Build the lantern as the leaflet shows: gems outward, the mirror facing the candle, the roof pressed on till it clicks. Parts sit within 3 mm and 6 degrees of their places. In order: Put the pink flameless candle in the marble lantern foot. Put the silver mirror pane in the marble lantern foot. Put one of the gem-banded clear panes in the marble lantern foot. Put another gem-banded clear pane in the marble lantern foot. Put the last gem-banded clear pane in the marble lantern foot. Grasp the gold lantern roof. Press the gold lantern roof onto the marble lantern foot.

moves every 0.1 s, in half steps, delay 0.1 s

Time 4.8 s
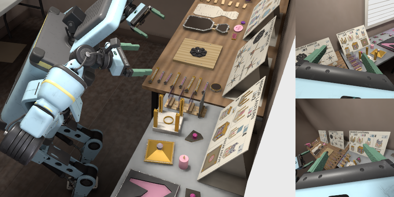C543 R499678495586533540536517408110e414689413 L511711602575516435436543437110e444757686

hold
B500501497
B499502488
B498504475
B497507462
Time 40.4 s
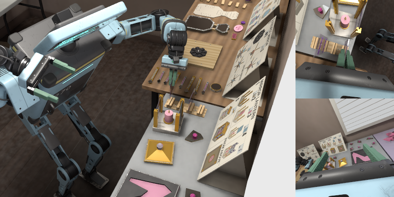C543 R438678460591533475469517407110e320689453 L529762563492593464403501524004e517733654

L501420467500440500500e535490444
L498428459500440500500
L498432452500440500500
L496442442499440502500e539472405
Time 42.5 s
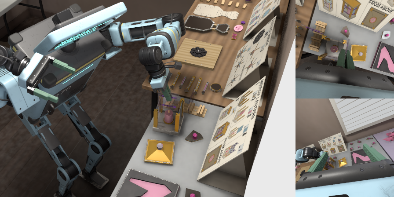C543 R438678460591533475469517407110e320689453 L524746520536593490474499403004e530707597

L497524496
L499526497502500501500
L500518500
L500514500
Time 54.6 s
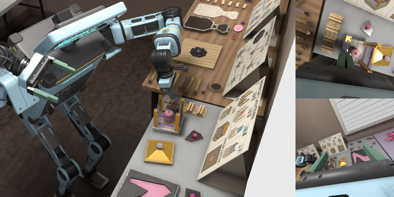C543 R438678460591533475469517407110e320689453 L530768544526596495474502403004e530714622

L499530502
L499520502
hold
hold
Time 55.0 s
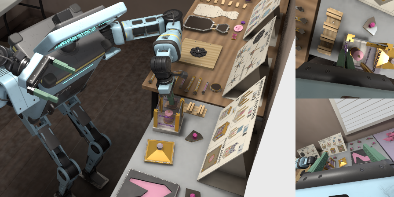C543 R438678460591533475469517407110e320689453 L530775544527596495474502403004e531717622

hold
L502500501502500501522
hold
L500500500
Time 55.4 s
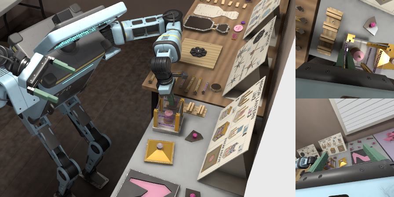C543 R438678460591533475469517407110e320689453 L530775544526596495474502403013e531717622

L498500499500500500500
L500500500
hold
L500492500
L500476500
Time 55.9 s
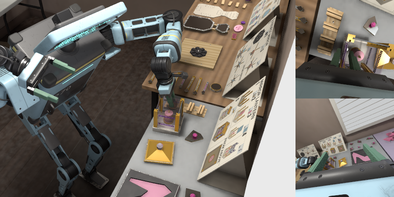C543 R438678460591533475469517407110e320689453 L530775544526596495474502403026e531717622

L500450500
L500424500e495466502
L498412495500500500524e494458495
L497414485e495458479
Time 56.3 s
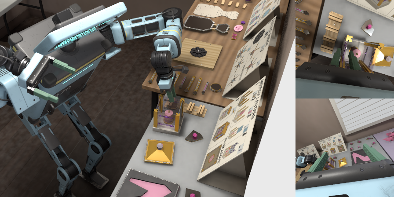C543 R439678460591533475469517407110e320689453 L530765544526596495474502403026e530713622

L490432461499498497500e498462459
L483458431498496495500
L476484410499494493500
L475504400497494492500
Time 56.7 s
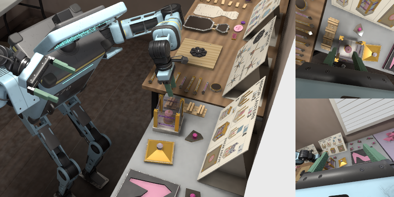C543 R439678461591533475469517407110e320689453 L528751536528596494476501403050e530705613

L474520401497494492500
L475530404497494492500e485496396
L476540407497494492500
L476548410496494491500
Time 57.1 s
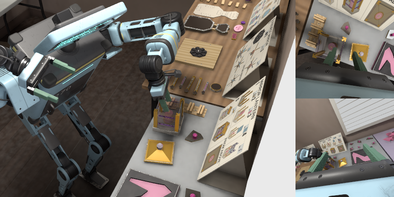C543 R439677461591533475468517407110e320689453 L521755512534594495481502402050e527704585

L478558419496494494500
L482566430496494494500
L487570446496496494500
L492566467
